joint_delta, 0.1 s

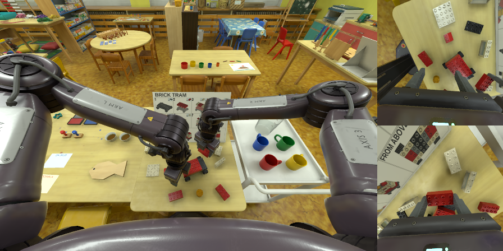R joints 94 25 -113 99 -67 0 25, 450 -88 81, 0 1 -100, -66 -75 -1, 62. L joints 104 18 -111 125 -68 1 82, 314 34 139, 0 0 -100, 92 -40 1, 75. Torso joints 703. Base. Head -1 50. Camera 132 -2 669, 64 -1 -77, -1 -100 0

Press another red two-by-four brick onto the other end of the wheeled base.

R488516529551472481681490 L492501477546515463367500
